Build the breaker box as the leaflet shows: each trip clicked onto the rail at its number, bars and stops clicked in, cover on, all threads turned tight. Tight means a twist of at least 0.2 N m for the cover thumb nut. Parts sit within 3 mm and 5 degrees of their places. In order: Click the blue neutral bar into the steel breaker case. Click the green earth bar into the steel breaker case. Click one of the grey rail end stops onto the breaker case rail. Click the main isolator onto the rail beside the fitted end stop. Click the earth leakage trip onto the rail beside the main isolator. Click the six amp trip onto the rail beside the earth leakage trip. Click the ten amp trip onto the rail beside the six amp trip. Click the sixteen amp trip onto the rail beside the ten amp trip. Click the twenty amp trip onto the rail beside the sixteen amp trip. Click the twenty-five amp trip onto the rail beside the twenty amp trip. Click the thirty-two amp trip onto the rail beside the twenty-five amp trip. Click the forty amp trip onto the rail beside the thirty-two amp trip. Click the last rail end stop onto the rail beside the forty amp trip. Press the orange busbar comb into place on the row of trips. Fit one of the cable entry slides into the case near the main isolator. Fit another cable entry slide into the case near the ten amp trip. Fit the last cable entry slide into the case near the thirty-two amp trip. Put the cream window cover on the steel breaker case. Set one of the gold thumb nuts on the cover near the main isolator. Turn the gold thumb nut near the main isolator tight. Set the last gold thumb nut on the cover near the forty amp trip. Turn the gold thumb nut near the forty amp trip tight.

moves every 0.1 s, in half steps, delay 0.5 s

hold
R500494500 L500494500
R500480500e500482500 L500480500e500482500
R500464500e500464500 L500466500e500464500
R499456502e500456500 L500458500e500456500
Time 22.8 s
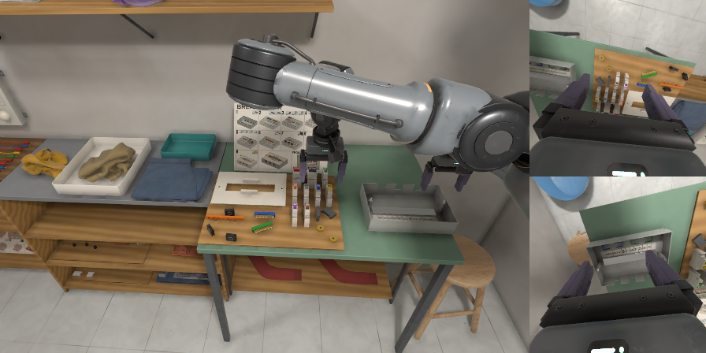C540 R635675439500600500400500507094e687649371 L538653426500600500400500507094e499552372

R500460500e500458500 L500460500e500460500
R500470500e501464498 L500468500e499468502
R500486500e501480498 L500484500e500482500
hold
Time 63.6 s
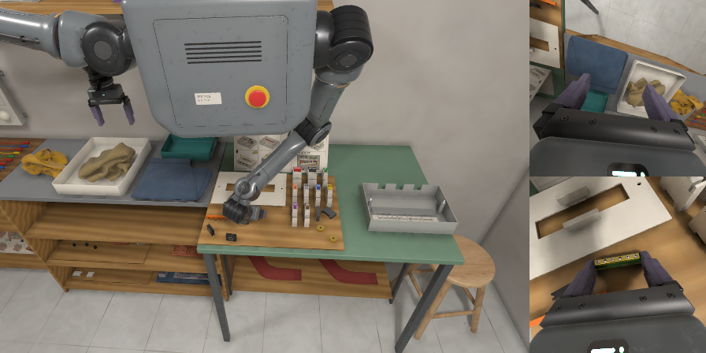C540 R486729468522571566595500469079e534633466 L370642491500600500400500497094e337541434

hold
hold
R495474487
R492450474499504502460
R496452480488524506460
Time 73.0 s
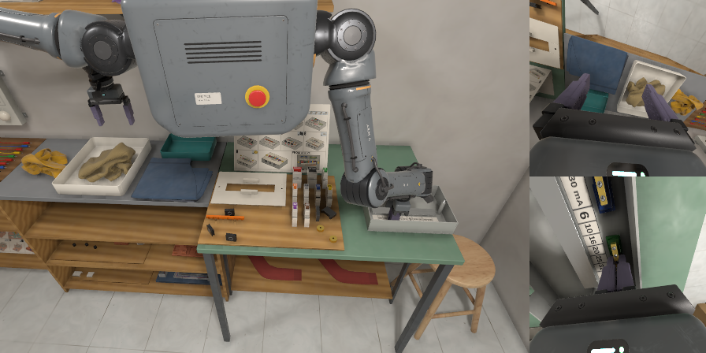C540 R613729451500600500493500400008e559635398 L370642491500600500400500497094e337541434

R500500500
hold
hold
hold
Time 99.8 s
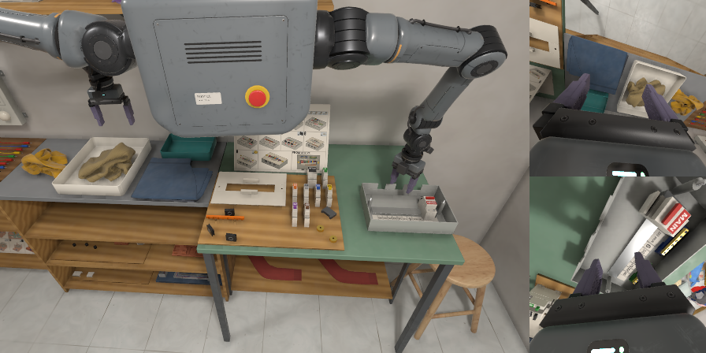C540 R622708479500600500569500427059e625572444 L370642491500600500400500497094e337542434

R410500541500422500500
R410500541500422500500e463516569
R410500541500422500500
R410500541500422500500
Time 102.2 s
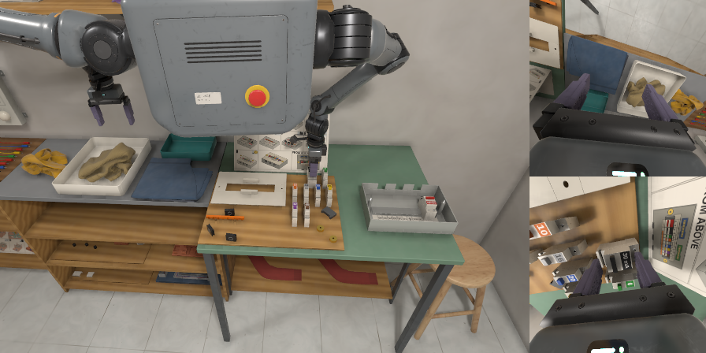C540 R546716512500600500508500600059e590589492 L370642491500600500400500497094e337542434

R500500500500500500460
R500500500500500500460
hold
hold
R500500500498500499460
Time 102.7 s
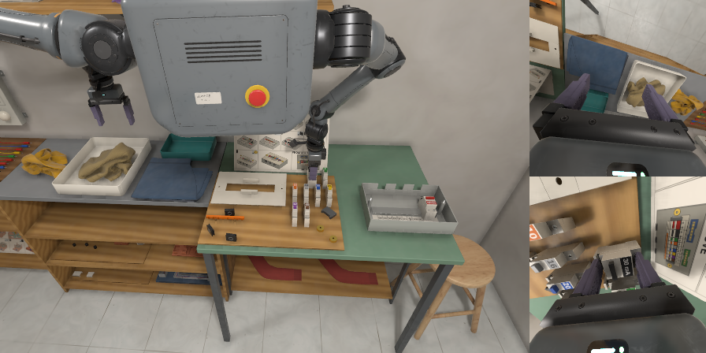C540 R546720512500600500508500600059e588591492 L370642491500600500400500497094e337542434

R500500500500500500490
R500500500500500500490
R500500500500500500490
hold
R500500500
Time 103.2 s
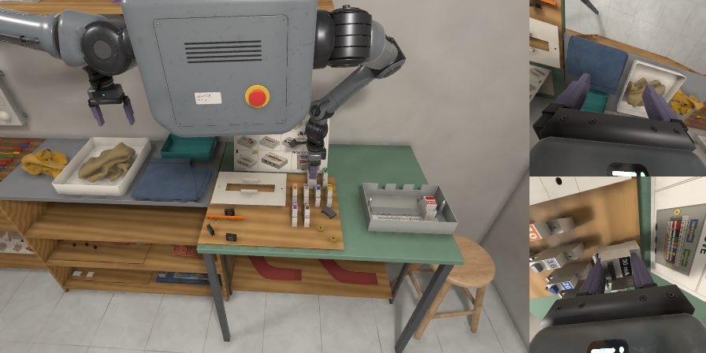C540 R546720512500600500508500600045e588591492 L370642491500600500400500497094e337542434

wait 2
R500468500
R501432498500502500500
R507404499500506500500
R517398493498516499500
R543426480498540499500
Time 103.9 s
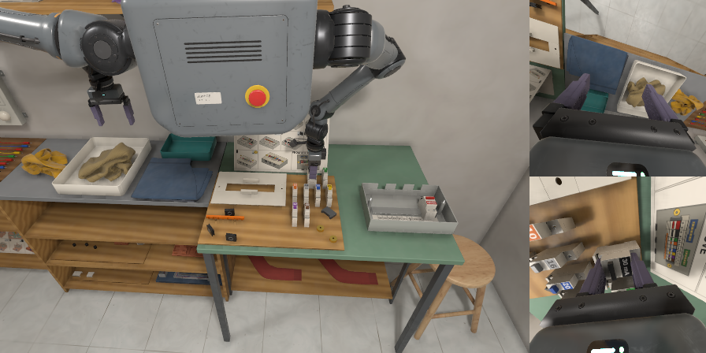C540 R546720512500600500508500600045e588591492 L370642491500600500400500497094e337542434

R568466468500564500500
R580492458499574502500
R579500460499576502500e552488436
R580502463500578500500
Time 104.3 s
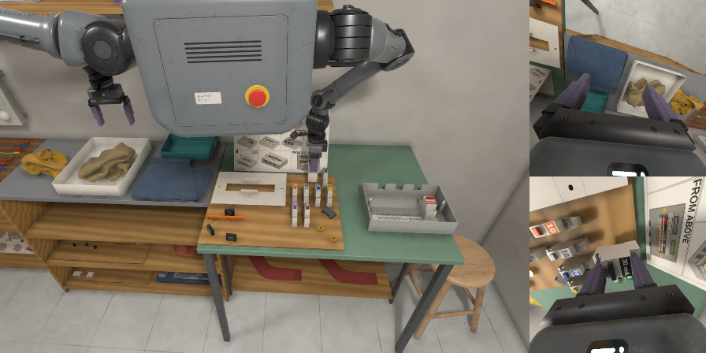C540 R546707512500600501510499600045e594584491 L370642491500600500400500497094e337542434

R580500463500578500500
R581502459500576500500
R581502459500576500500
R580502463500576500500
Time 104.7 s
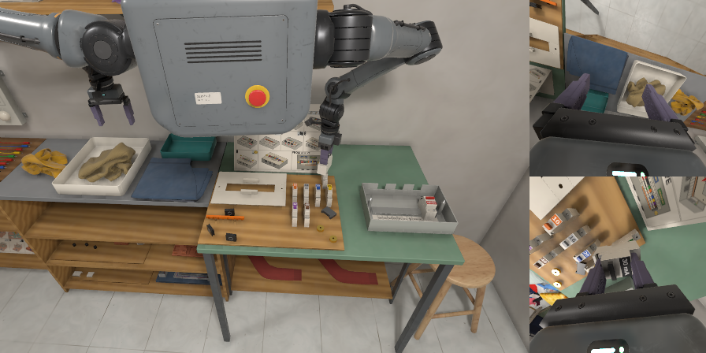C540 R559697506499600500550500587045e608577479 L370642491500600500400500497094e337542434

R580502463500576500500
R581502461500576500500
R581500461500576500500
R581500461500576500500
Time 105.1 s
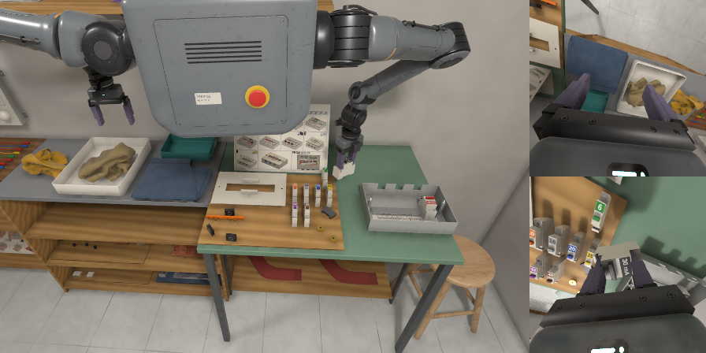C540 R577698497499600500590501544045e618574464 L370642491500600500400500497094e337542434

R581502461498576499500
R581502461498578499500
R580500463500578500500
R579500460500576500500
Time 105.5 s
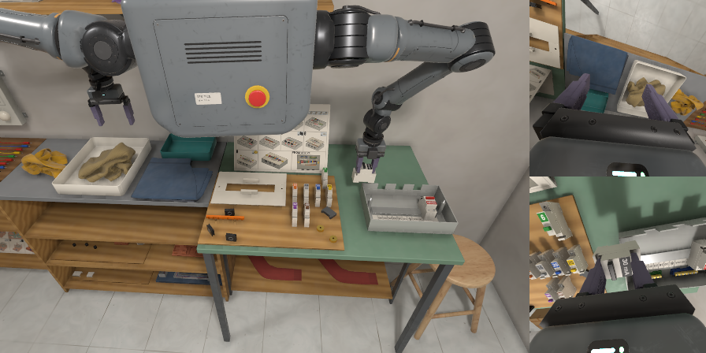C540 R594698489499600501599501487045e624571450 L370642491500600500400500497094e337542434

R581502461500576500500
R581502461500576500500
R578500462500572500500
R561500469501560498500
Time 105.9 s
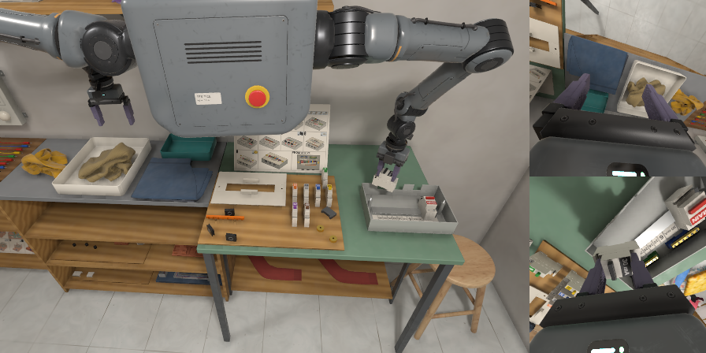C540 R612699480500600500575500434045e626567440 L370642491500600500400500497094e337542434

R543500479499544497500
R523500489498522499500
hold
R500500500500500500500
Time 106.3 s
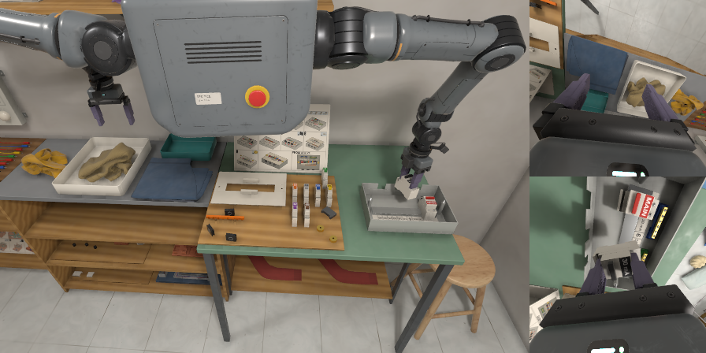C540 R630699472500600501526501403045e627564434 L370642491500600500400500497094e337542434

hold
R500504500
R500532500
R499562502
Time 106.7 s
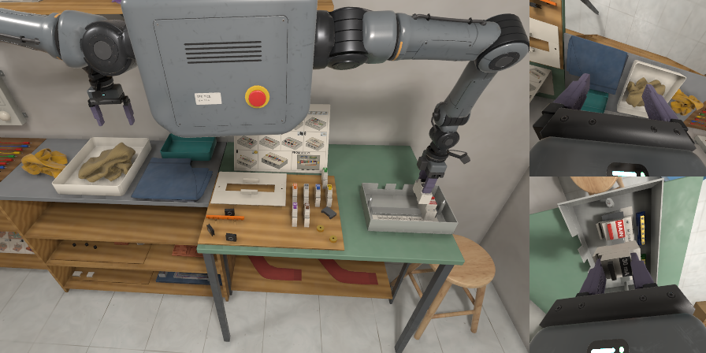C540 R640699467500600500492500400045e628563433 L370642491500600500400500497094e337542434

R498574504e487552556
R504570502e484558552
R505554503
R502538496
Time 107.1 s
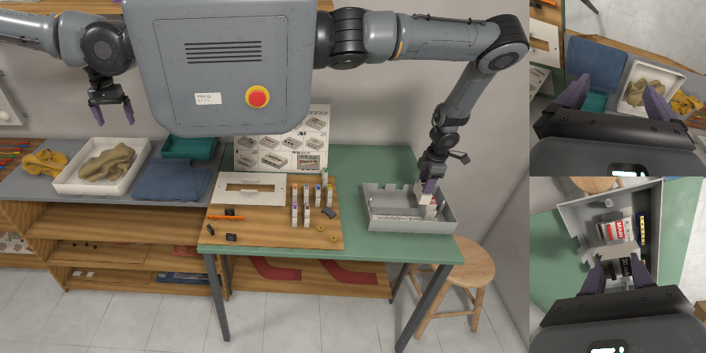C540 R640701467500600500492500400045e627563433 L370642491500600500400500497094e337542434

R503526499500500500500
R502522501
R499520502
hold
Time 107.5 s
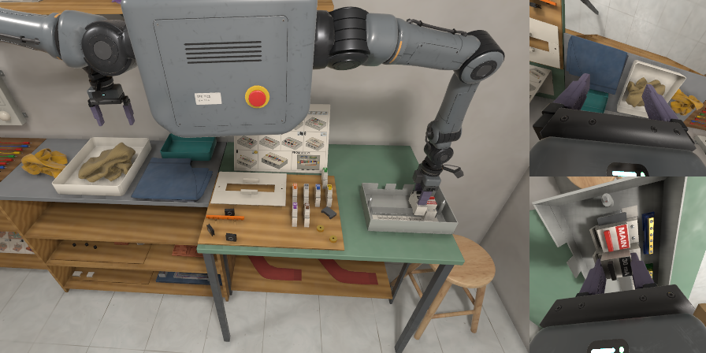C540 R640716467500600500492500400045e625574444 L370642491500600500400500497094e337542434

R499520502
hold
hold
R499506502
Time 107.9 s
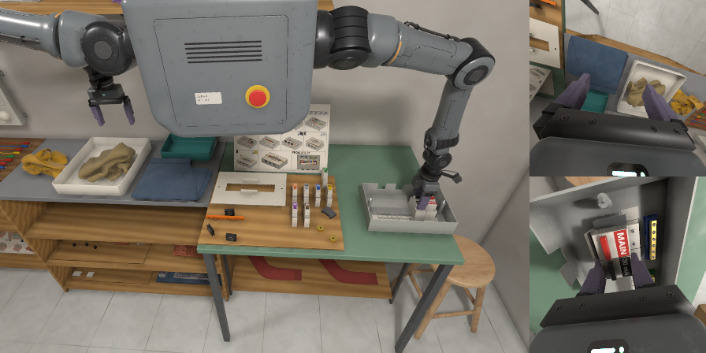C540 R640720467500600500492500400045e623579447 L371642491500600500400500497094e337542434

R499496502
R499492502
hold
hold
hold
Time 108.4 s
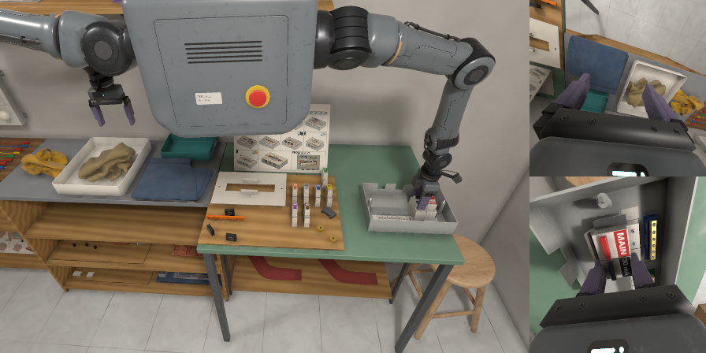C540 R640720467500600500492500400045e623579447 L371643491500600500400500497094e337542434

R499494502500500500514
hold
hold
hold
R502496501
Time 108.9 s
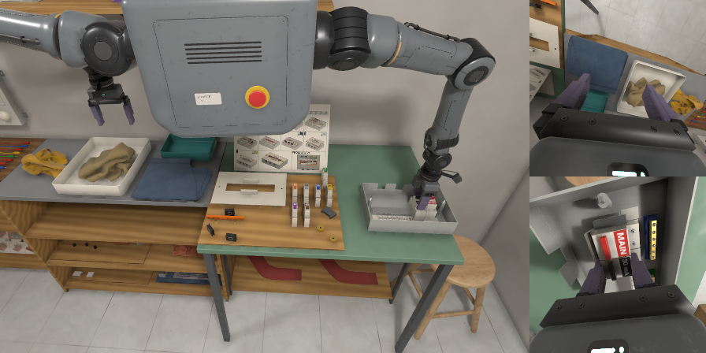C540 R640720467500600500492500400045e623579447 L370642491500600500400500497094e337542434

hold
hold
hold
R500466500
R495436502500494500500
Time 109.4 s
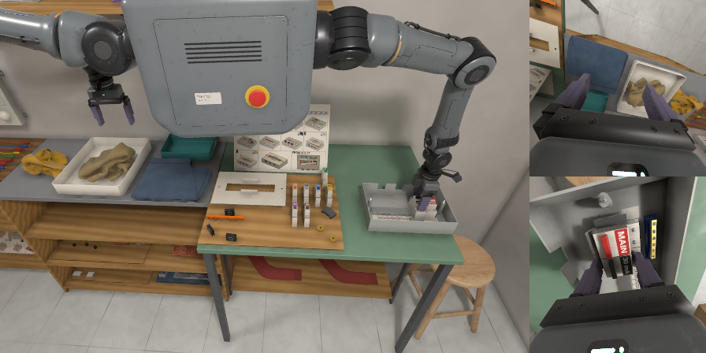C540 R640720467500600500492500400059e623579447 L370642491500600500400500497094e337542434

R475444515500468500500
R446470530500440500500
R429488542500424500500
R431496538500422500500
R431500538500422500500
R428500539500420500500
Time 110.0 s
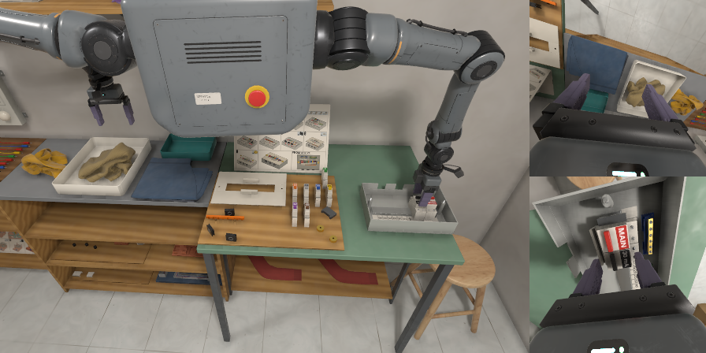C540 R640713467500600500494500400059e625573442 L370642491500600500400500497094e337542434

R429500542499420502500
R431500538499422502500e489512537
R431500538500422500500e487510541
R430500540500422500500e486510544
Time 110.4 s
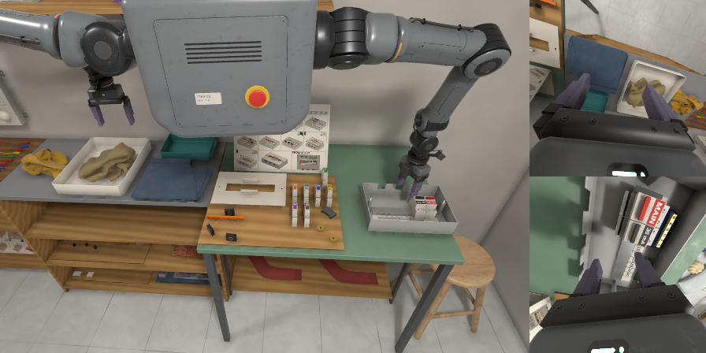C540 R627708475500600500544500410059e626570442 L370642491500600500400500497094e337542434

R431500538500422500500e484514543
R430500540500420500500e481514544
R431500538500420500500e478510551
R430500540500422500500e475510552
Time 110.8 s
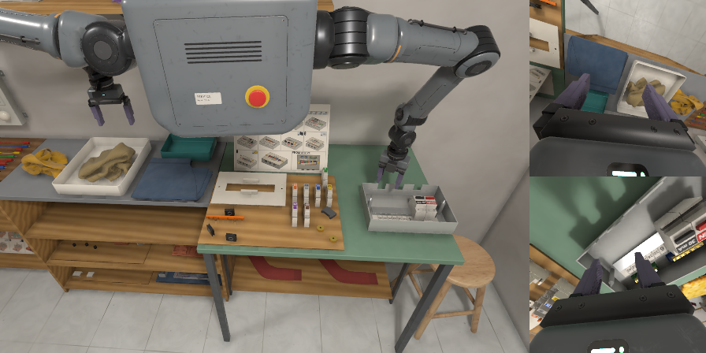C540 R611708483500600500587500452059e624573449 L370642491500600500400500497094e337542434

R433498539500422500500e475516543
R431500538500422500500
R431502538500422500500
R429500542500422500500
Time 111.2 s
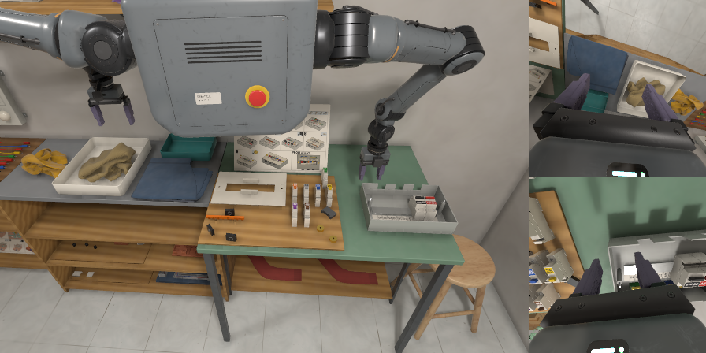C540 R596708492500600500599500510059e620576458 L370642491500600500400500497094e337542434

R431498538500422500500
R434498537500424500500
R446500530500438500500e465512536
R461500521500456500500e477512520
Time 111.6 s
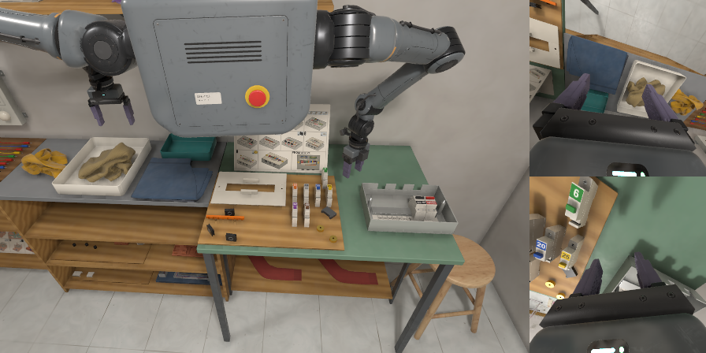C540 R581708500500600500576500565059e614579469 L370642491500600500400500497094e337542434

R482500509500478500500
hold
R499500502500500500500
hold
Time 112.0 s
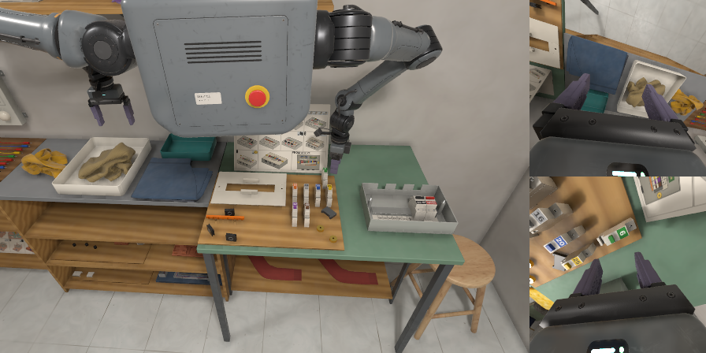C540 R566708509500600500527500596059e605580481 L370642491500600500400500497094e337542434

R500502500
R501516498500502500500
R501534498500504500500
R499540497
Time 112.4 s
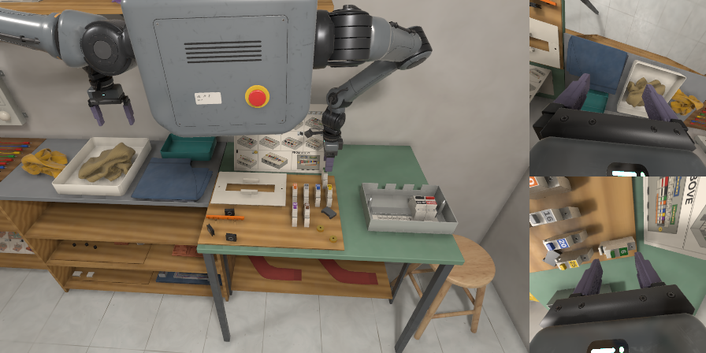C540 R561708512500600500506500600059e602582484 L370642491500600500400500497094e337542434

R500536500
R502532501
R500528500
R499516497
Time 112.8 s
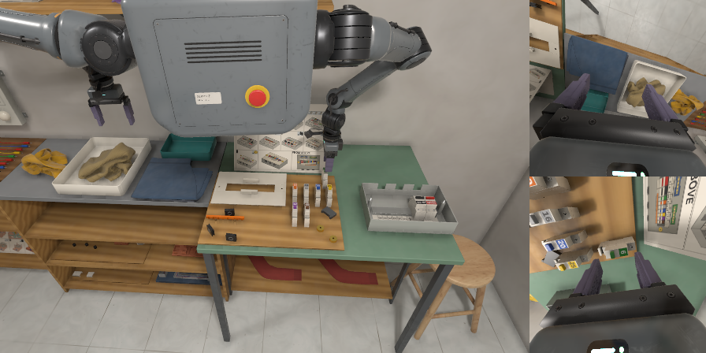C540 R561709512500600500507500600059e601583485 L371642491500600500400500497094e337542434

R500504500
hold
R500500500499500502460
R500500500499500502460
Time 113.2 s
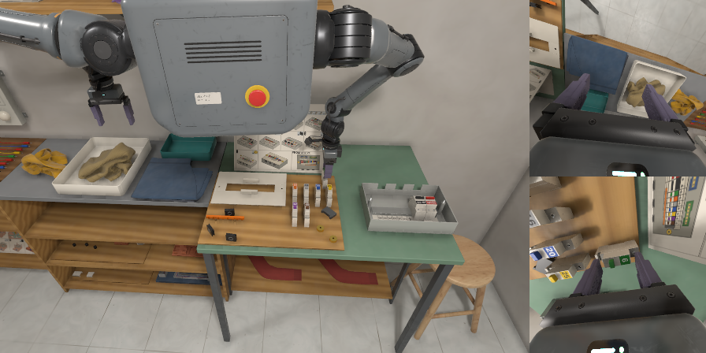C540 R561718512500600500508500600059e598588485 L370642491500600500400500497094e337542434

R500500500500500500460
R500500500
R500500500500500500460
R500500500500500500490
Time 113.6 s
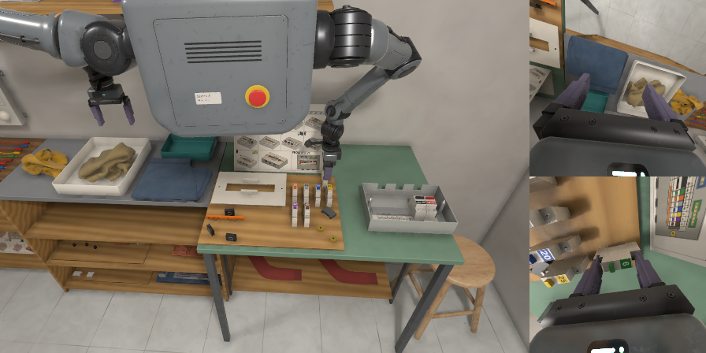C540 R561720511500600500508500600059e597589486 L370642491500600500400500497094e337542434

R500500500500500500490
R500500500500500500490
hold
hold
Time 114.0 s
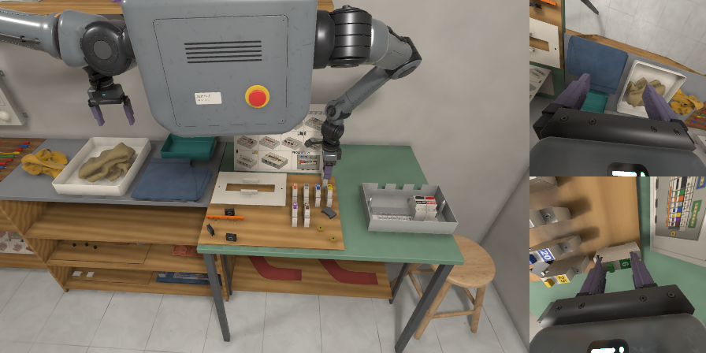C540 R561720511500600500508500600045e597589486 L370642491500600500400500497094e337542434

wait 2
R500468500
R500432500500502500500
R506404501500506500500
R512398493500514500500
R532428480498540499500
R551466467498564499500
R559492459500576500500
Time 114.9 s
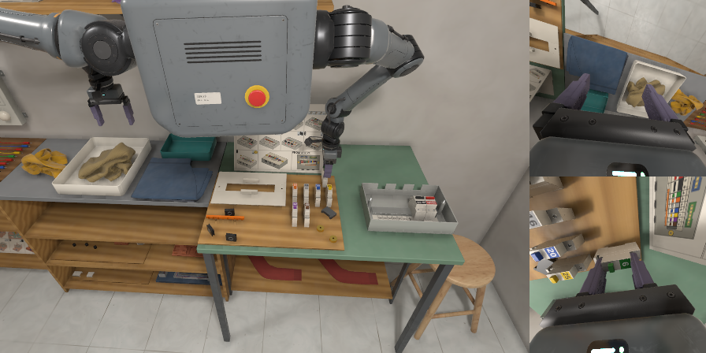C540 R560715511499600500508500600044e598588485 L370642491500600500400500497094e337542434

R561500460500578500500
R562502463499576502500e531488448
R561502465500576500500
R560502462500576500500
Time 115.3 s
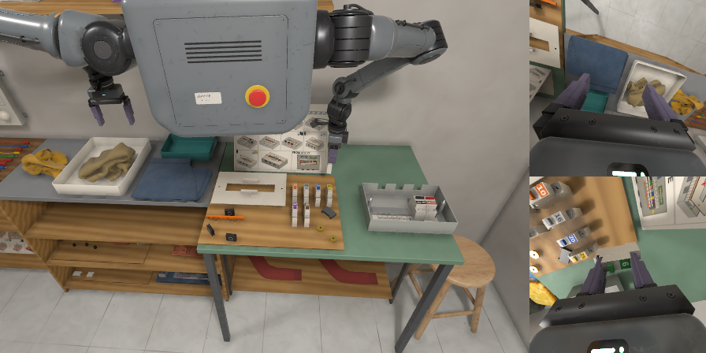C540 R565697509500600500530500595044e609577479 L370642491500600500400500497094e337542434

R558502461500576500500
R560502462500576500500
R562502463500578500500
R560502462500578500500
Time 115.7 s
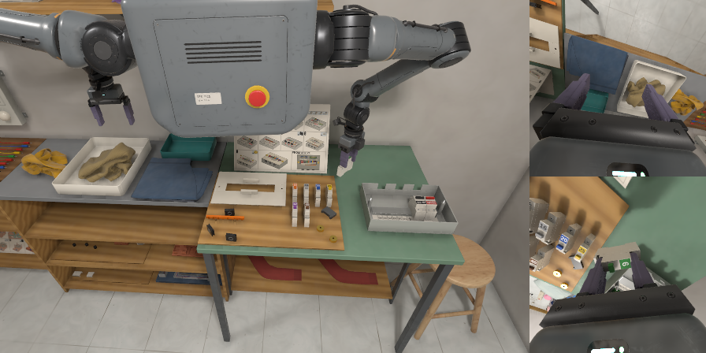C540 R579697500499600500578500563044e617574466 L370642491500600500400500497094e337542434

R560502462500576500500
R560502462500576500500
R562502463500576500500
R562502463500576500500
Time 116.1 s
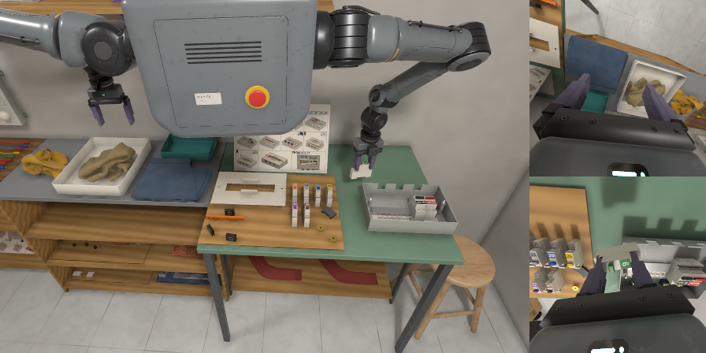C540 R592698492500600500600500509044e623572454 L370642491500600500400500497094e337542434

R559502464500576500500
R560502462500578500500
R560502462500576500500
R560502462500576500500
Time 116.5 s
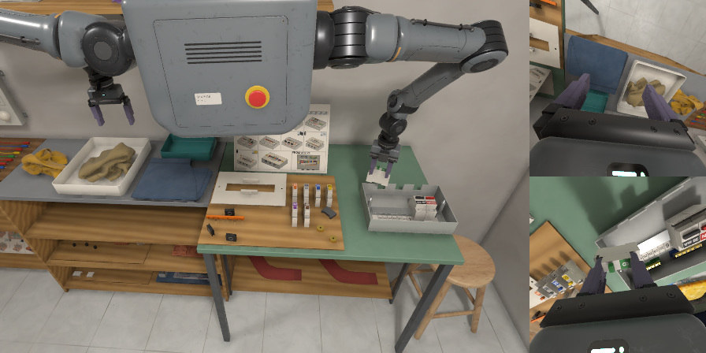C540 R605698483500600500588500452044e626569444 L370642491500600500400500497094e337542434

R557502463500574500500
R545500470500560500500
R534500481500542500500
R519500489498522499500
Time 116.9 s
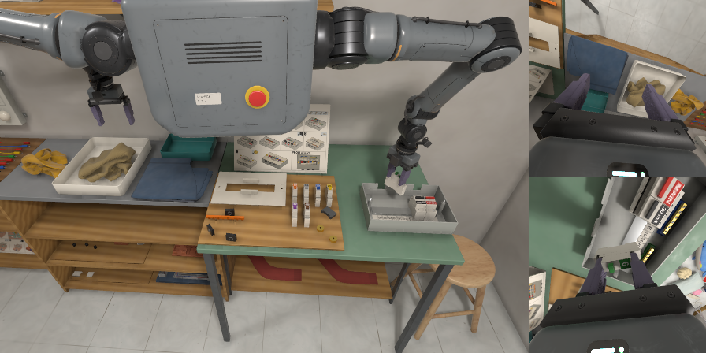C540 R619699475500600501546501411044e627565437 L370642491500600500400500497094e337542434

hold
hold
hold
hold
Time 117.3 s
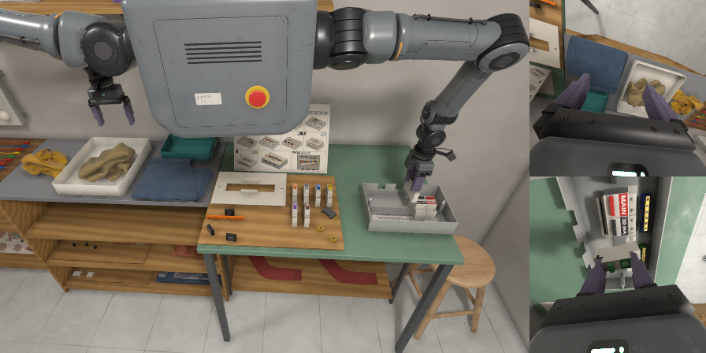C540 R630699468500600501499501400044e628563433 L370642491500600500400500497094e337542434

hold
R499534502
R499566502
R499578502500502500500e487550560
R504572500
R505554503
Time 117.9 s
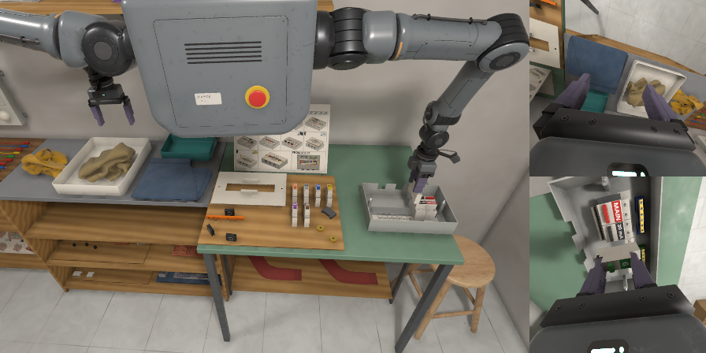C540 R631699467500600500493500400044e628563432 L370642491500600500400500497094e337542434

R502540496
R503528499
R502524501
R499520502
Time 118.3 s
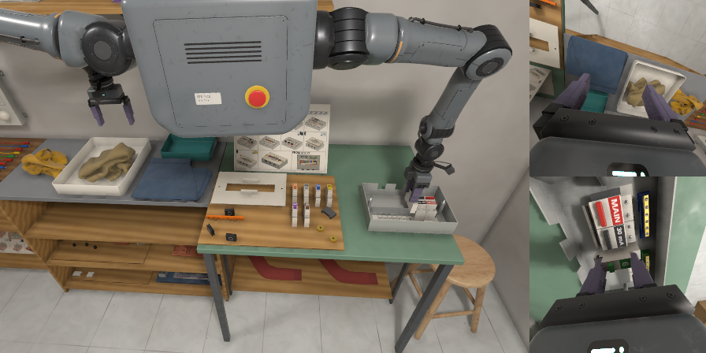C540 R631713468500600500492500400044e626571441 L370642491500600500400500497094e337542434

R499522502
hold
hold
R499508502
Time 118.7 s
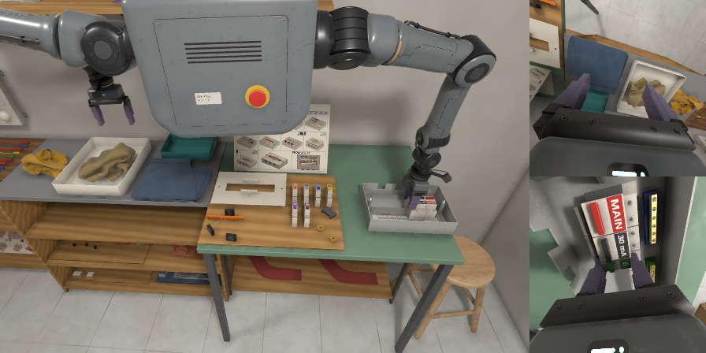C540 R632720467500600500492500400044e623578447 L371642491500600500400500497094e337542434

R499496502
R499494502
hold
hold
hold
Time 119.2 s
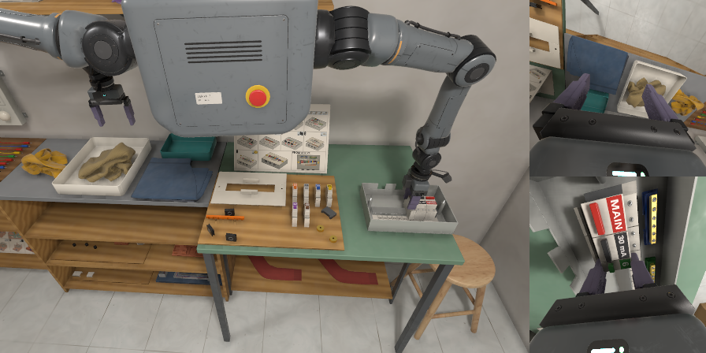C540 R632720467500600500492500400044e623578448 L371643491500600500400500497094e337542434

R501494503503500499514
hold
hold
hold
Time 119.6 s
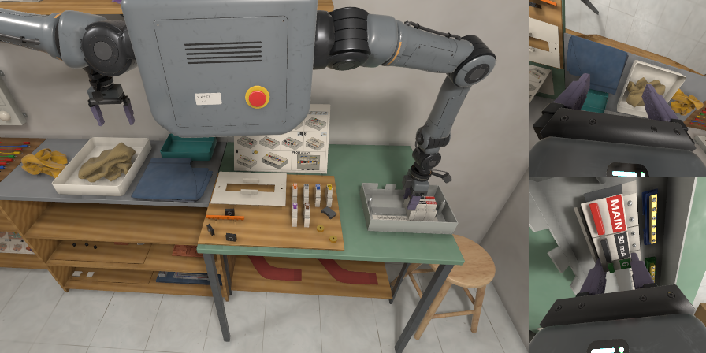C540 R632720467500600500492500400044e623578447 L370642491500600500400500497094e337542434

hold
R501498498500500500500
hold
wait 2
R500468500
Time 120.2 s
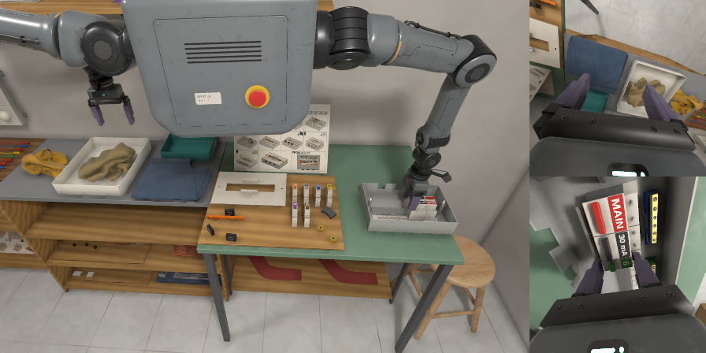C540 R632720468500600500492500400058e623577447 L370642491500600500400500497094e337542434

R493438501500494500500
R465444508500468500500
R430470513500440500500
R409490519500426500500
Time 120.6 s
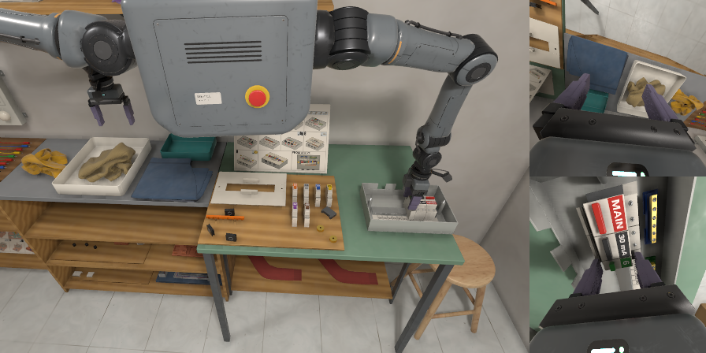C540 R632719468500600500492500400058e623577447 L370642491500600500400500497094e337542434

R408498516500422500500
R407500518500420500500
R407500518500420500500
R407500518500422500500e489514541
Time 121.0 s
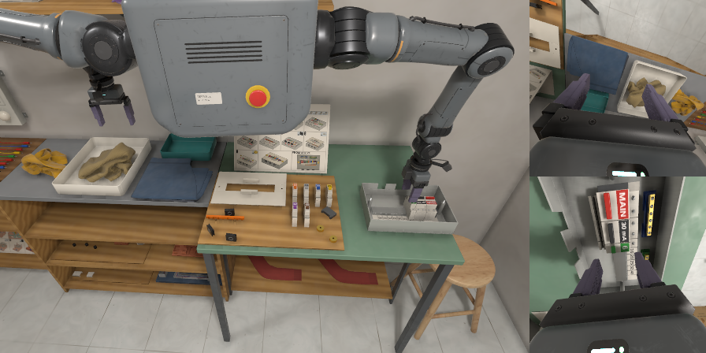C540 R627709469500600501508501400058e626570441 L371642491500600500400500497094e337542434

R408500516500422500500e487518542
R409498519500422500500e485524535
R409500514497422501500
R410500517500422500500
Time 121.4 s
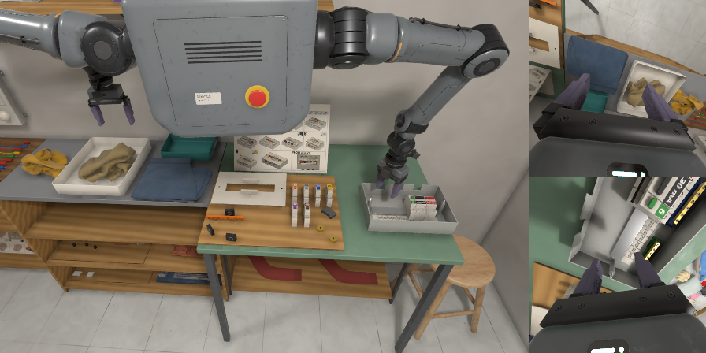C540 R607709472500600501563500422058e625571443 L370642491500600500400500497094e337542434

R409500519500422500500
R408500516500422500500
R407500518500422500500
R410500517500422500500e452524573
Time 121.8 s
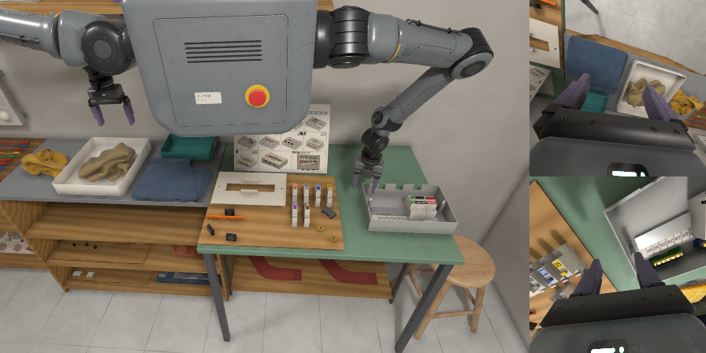C540 R589708476500600501594500465058e623575451 L370642491500600500400500497094e337542434

R410500517500420500500e443522577
R409498519500420500500
R410498517500422500500
R410500517500424500500
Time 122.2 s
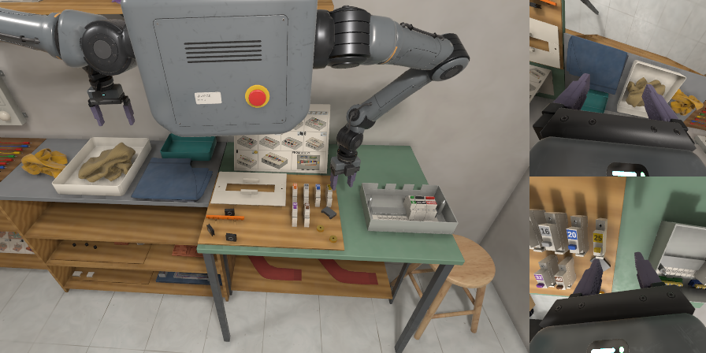C540 R566708480500600501595500531058e617581463 L370642491500600500400500497094e337542434

R413500516500426500500
R427500514500438500500
R449500509500456500500
R476498504500478500500
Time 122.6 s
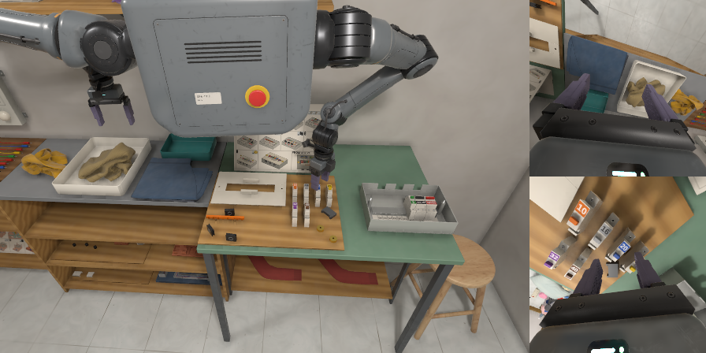C540 R546708483500600500560500580058e605586479 L370642491500600500400500497094e337542434

R493500501500494500500
R500500500
hold
hold
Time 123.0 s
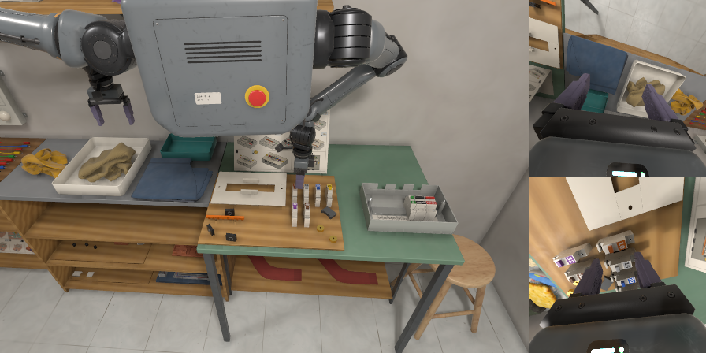C540 R529708487500600500513500599058e589590492 L370642491500600500400500497094e337542434

hold
R500518500
R501534498e498530486
R502540496498502499500e497534483
R503536499
